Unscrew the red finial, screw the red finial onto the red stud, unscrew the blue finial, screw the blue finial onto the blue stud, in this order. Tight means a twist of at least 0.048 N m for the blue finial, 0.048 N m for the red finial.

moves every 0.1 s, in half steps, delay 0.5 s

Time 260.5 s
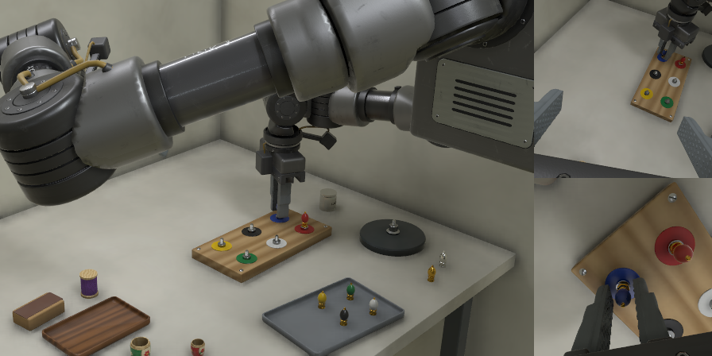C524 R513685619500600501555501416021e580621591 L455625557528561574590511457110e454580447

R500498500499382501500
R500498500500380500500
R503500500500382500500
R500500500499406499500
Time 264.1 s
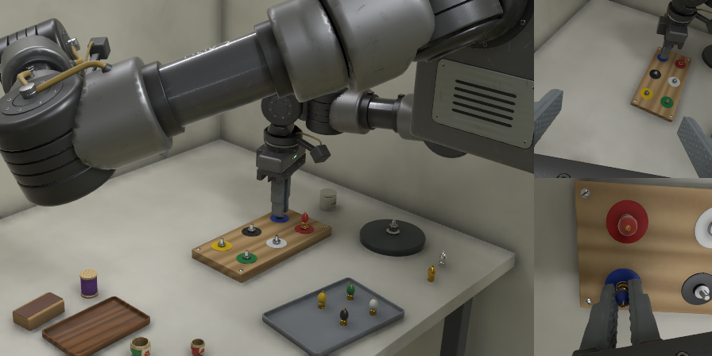C524 R513685619500600500447500415012e581624585 L455624557528561574590511457110e454580447

R500500500501618501500
R500500500499618501500
R500500500499620501500
R500500500500618500500
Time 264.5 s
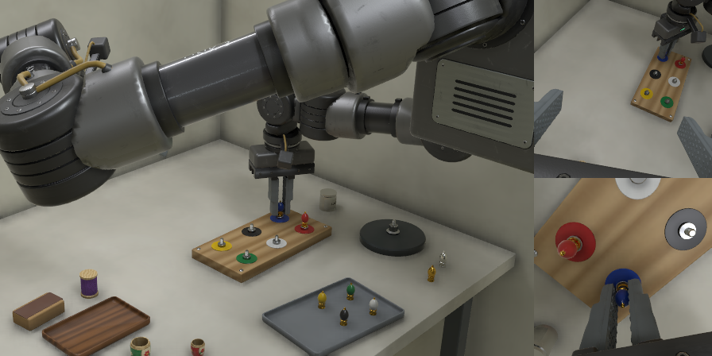C524 R513685619501600500402501483012e581625582 L455624557528561574590511457110e454580447

R500500500500618500500
R500500500500620500500
R499500501500620500500
R500500500500592500500
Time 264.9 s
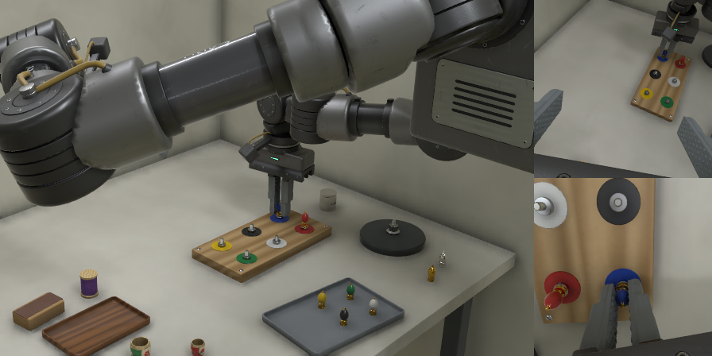C524 R513685619500600499428501570012e576623579 L455624557528561574590511457110e454580447

R500500500500548500500
R500500500500514500500
hold
hold
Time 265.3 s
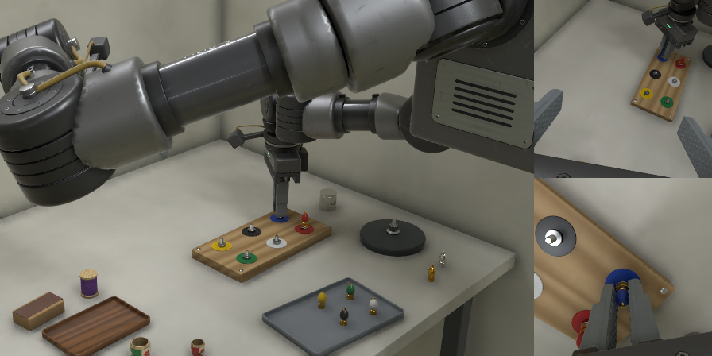C524 R513685619500600499493501600012e571619578 L455624557528561574590511457110e454580447

R500500500500500500510
R500500500500500500509
hold
hold
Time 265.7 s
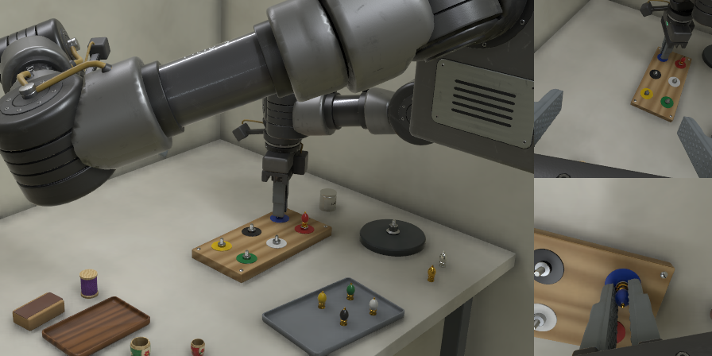C524 R513685619500600499525500597012e567616577 L455625557528561574590511457110e454580447

R500500500500492500500
R500500500500456500500e519514507
R500500500500416500500
R503500500500392500500
R500500500500388500500
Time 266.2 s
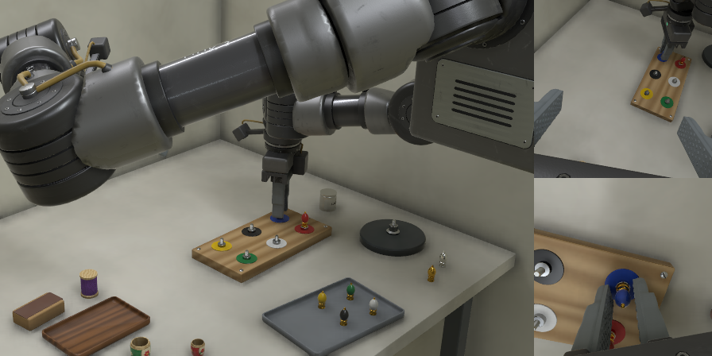C524 R513685619500600500525500597021e567616577 L455625557528561574590511457110e454580447

R503500500500388500500
R500500500500390500500
R500500500499390501500
R500500500499390501500
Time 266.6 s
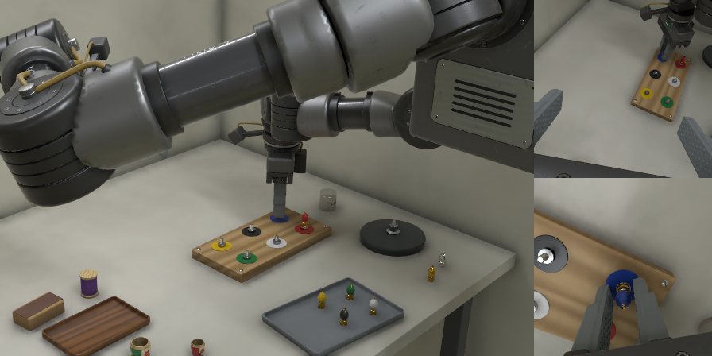C524 R513685619501600500497500600021e570619578 L455625557528561574590511457110e454580447

R501500501500390500500
R500500500500390500500
R500500500500388500500
R501498501499390501500
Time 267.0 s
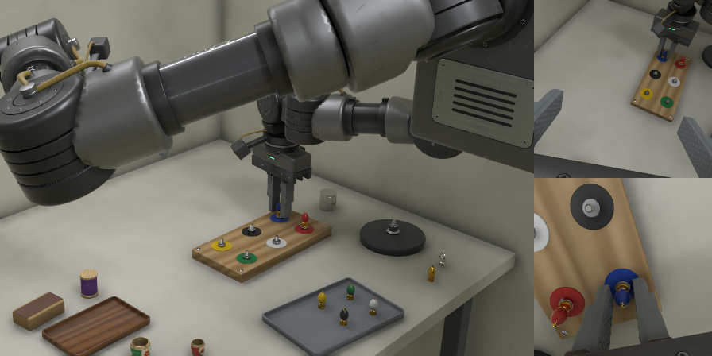C524 R513685619501600501420500560021e577623580 L455624557528561574590511457110e454580447

R501500501499388499500
R500500500499388499500
R499500499500388500500
R500500500499390501500
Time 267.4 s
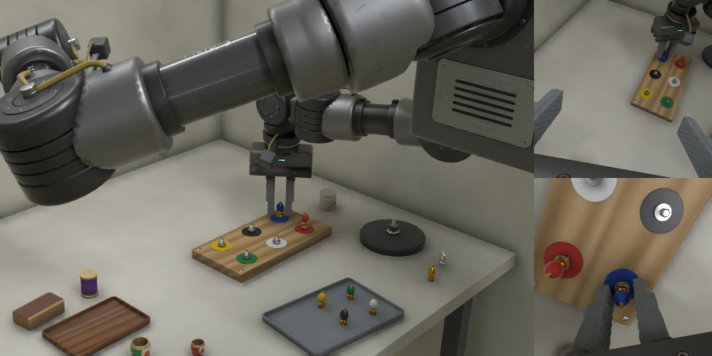C524 R513685619500600501401501487021e580625581 L455624557528561574590511457110e454580447

R500498500500390500500
R501498501500390500500
R500500500500390500500e491484529
R500500500499390499500
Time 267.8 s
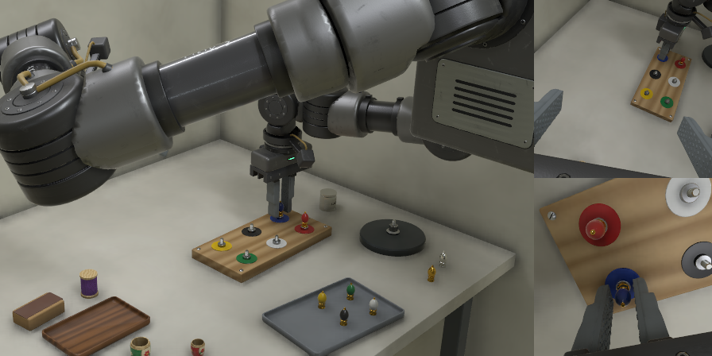C524 R513685620501600501432501427021e581624583 L455624557528561574590511457110e454580447

R500498500499388499500
R500498500499390501500
R500500500499390501500
R501500499499396499500
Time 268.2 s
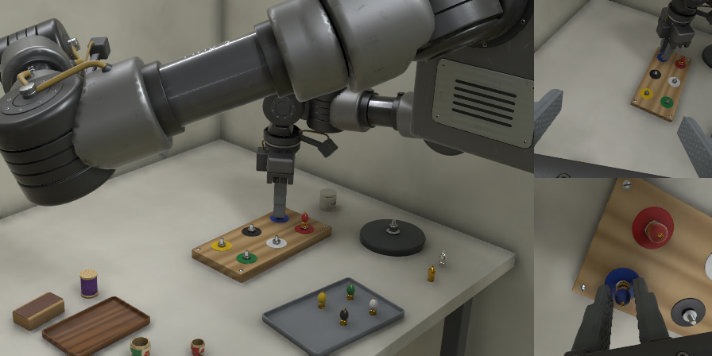C524 R513685619500600501504501400021e581623586 L455624557528561574590511457110e454580447

R501498501499432499500
R500498500500472500500
hold
R500500500500500500492
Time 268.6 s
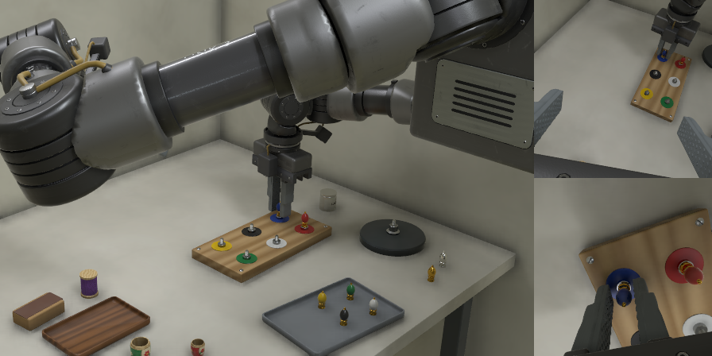C524 R513685619499600500579501439021e579618595 L455625557528561574590511457110e454580447

hold
hold
R500500500
R500500500500502500494
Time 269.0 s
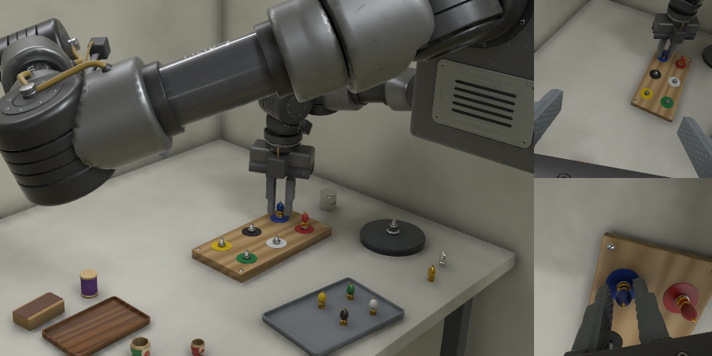C524 R513685619500600500597500475021e578615599 L455625557528561574590511457110e454580447

hold
R500500500500508500500
R500500500500544500500
R500500500500584500495
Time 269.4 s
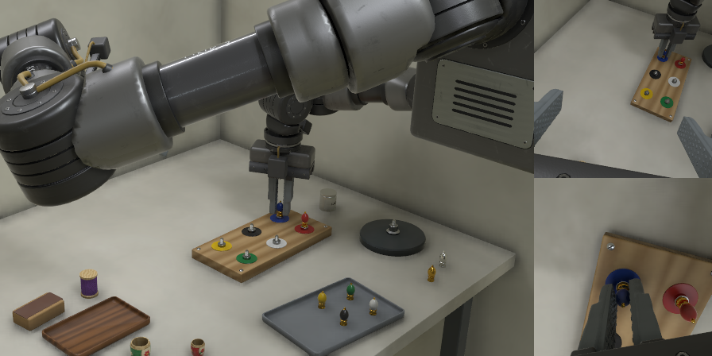C524 R513685619500600500597500475014e577615599 L455624557528561574590511457110e454580447

R500500500500606500500
R499500501500612500500
R499500501499612501500
R499500501499612501500
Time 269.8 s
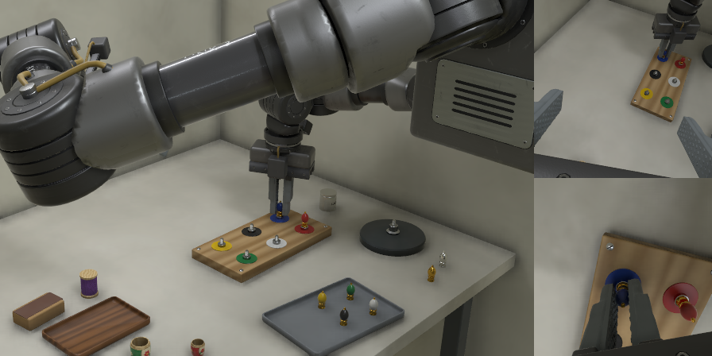C524 R513685619500600500595500470012e578616597 L455624557528561574590511457110e454580447

R499500501500612500500
R500500500500612500500
R499500501501612501500
R499500501500610500500
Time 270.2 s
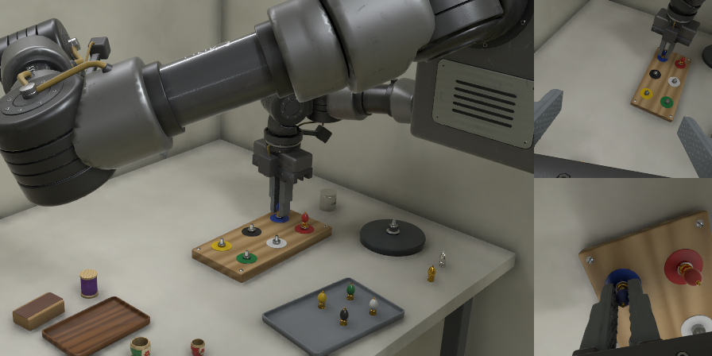C524 R513685619500600500551500414012e580621590 L455624557528561574590511457110e454580447

R499500501499610501500
R499500501499612501500
R499500501501612501500
R499500501501612501500
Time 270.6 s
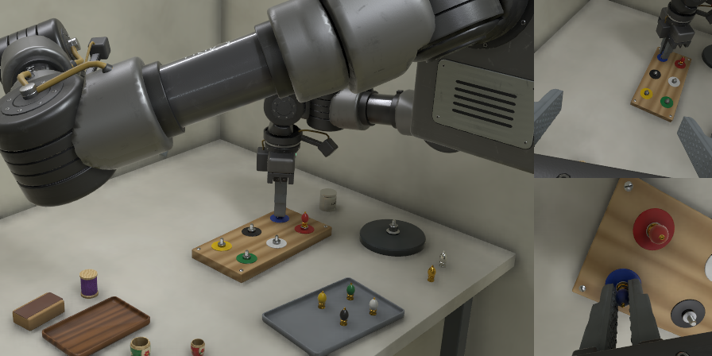C524 R513685619500600501485501401012e581623586 L455624557528561574590511457110e454580447

R500500500501612501500
R500498500500610500500
R500498500500610500500
R500498500499610501500
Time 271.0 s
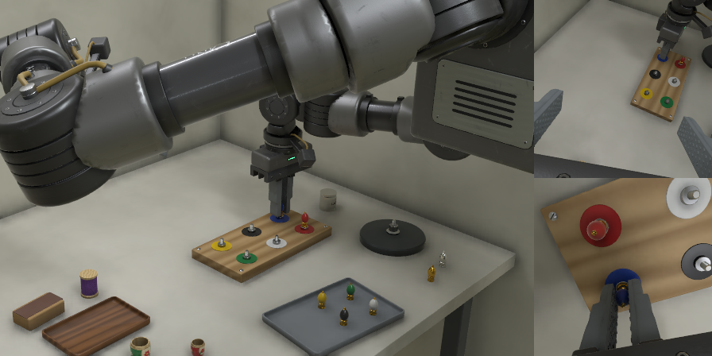C524 R513685619501600500420500441012e581625583 L455624557528561574590511457110e454580447

R500498500500612500500
R500498500500612500500
R500498500500612500500
R497500500501612501500
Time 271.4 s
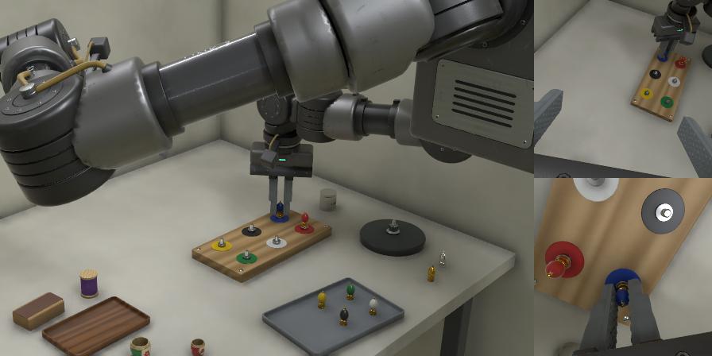C524 R513685619501600500403501524012e579624581 L455625557528561574590511457110e454580447

R499500501501612499500
R500500500501604499500
R500500500501568499500
R500498500500528500500
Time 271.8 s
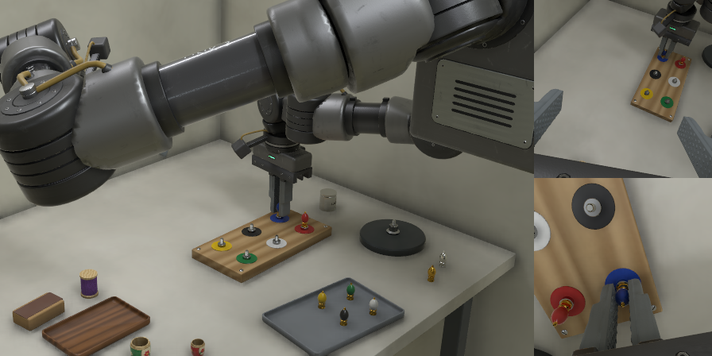C524 R513685619500600499448501586013e574621579 L455624557528561574590511457110e454580447

hold
hold
hold
hold
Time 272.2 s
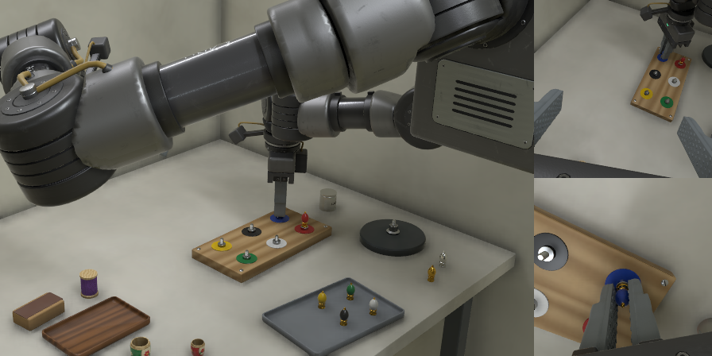C524 R513685619500600499513501599012e568617577 L455624557528561574590511457110e454580447

hold
hold
hold
R500496500500500500521
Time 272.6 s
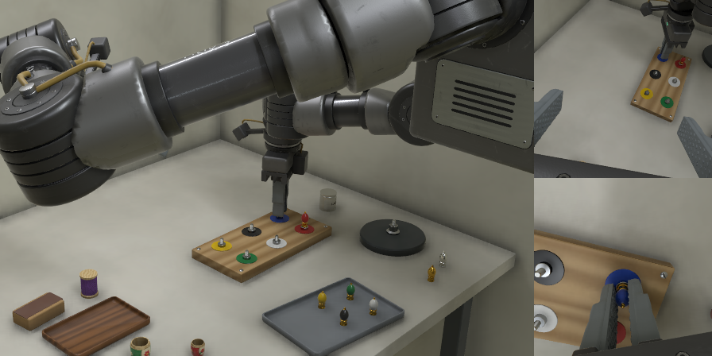C524 R513685619500600500525500597012e567617577 L455625557528561574590511457110e454580447

hold
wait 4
R501488501
R501466501e510502518
R500448503504496504500
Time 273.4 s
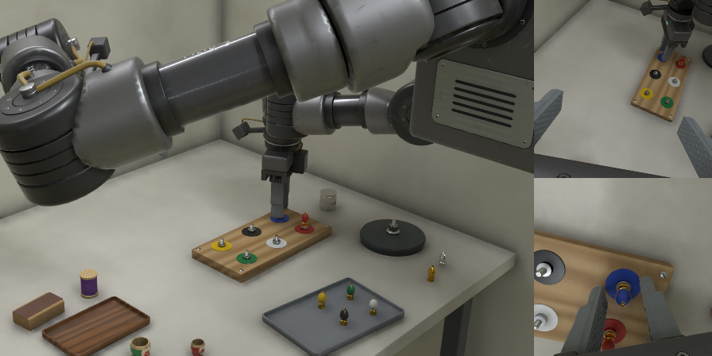C524 R513685619500600500526500597033e567616577 L455624557528561574590511457110e454580447

R500442503511486512500
R503440500515478516540e565538528
R510434494517474519540e584542540
R518434490516474521540e587536543
R522442486516472521540e580530533
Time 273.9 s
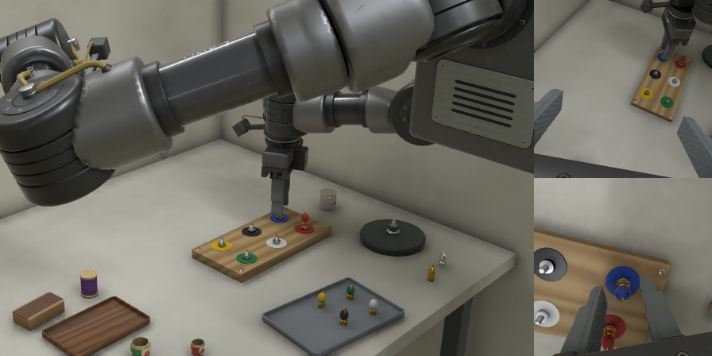C524 R513680620500600500525500597033e569617579 L455625557528561574590511457110e454580447

R522454486516474521540e573530513
R521466487516474521538e563532490
R513478491512480516500e544526480
R506490498508488509500
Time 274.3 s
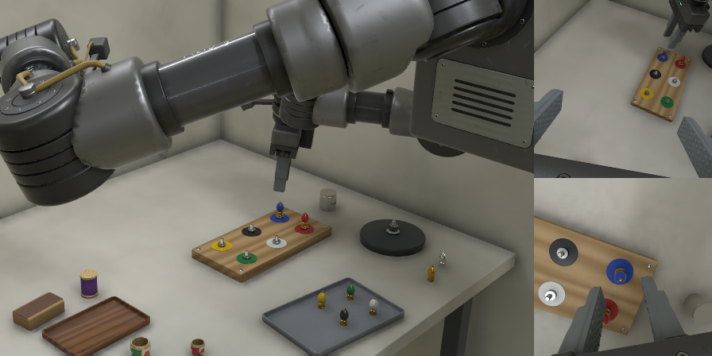C524 R514667619487599510511491599050e584625587 L455625557528561574590511457110e454580447

hold
hold
hold
hold
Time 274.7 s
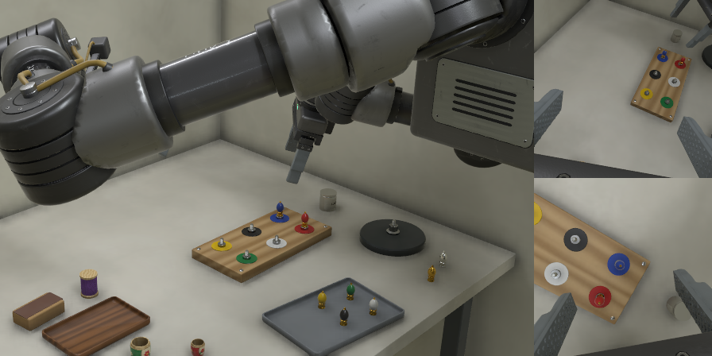C524 R518659617471594517495481598108e597630587 L455625557528561574590511457110e454580447

hold
hold
hold
hold
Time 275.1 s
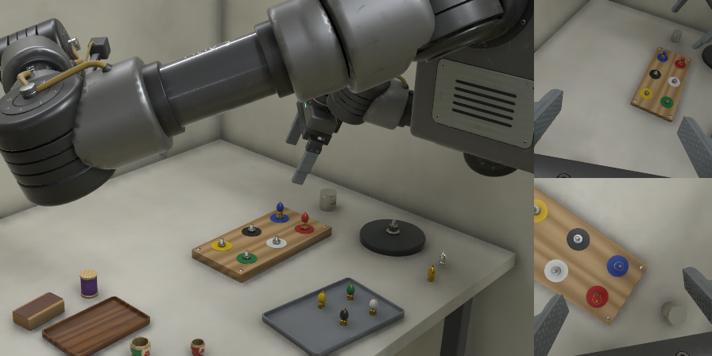C524 R518658617468593518493479597110e597631586 L455625557528561574590511457110e454580447

hold
hold
hold
hold
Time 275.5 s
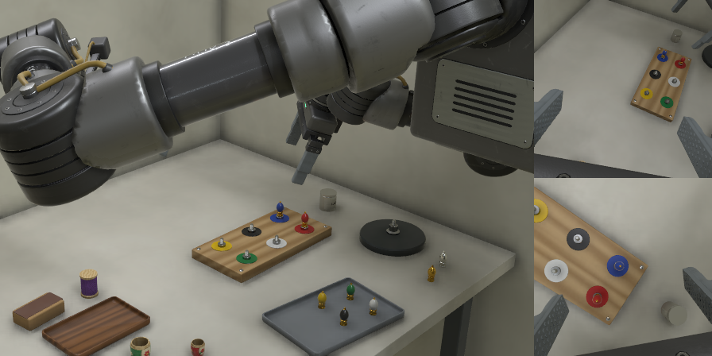C524 R518658617468593518493479597110e597631586 L455624557528561574590511457110e454580447

hold
hold
hold
hold
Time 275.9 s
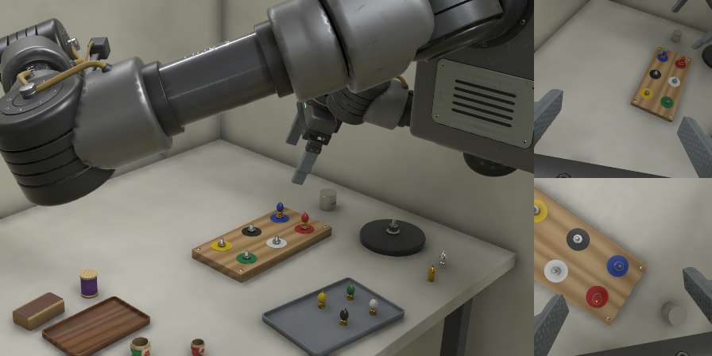C524 R518658617468593518493479597110e597631586 L455624557528561574590511457110e454580447

hold
hold
hold
hold
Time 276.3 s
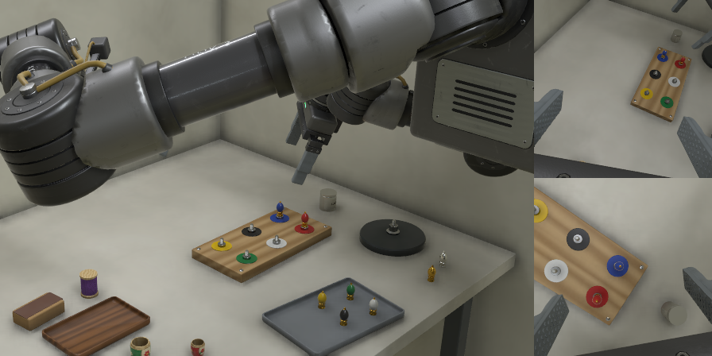C524 R518658617468593518493479597110e597631586 L455624557528561574590511457110e454580447

done
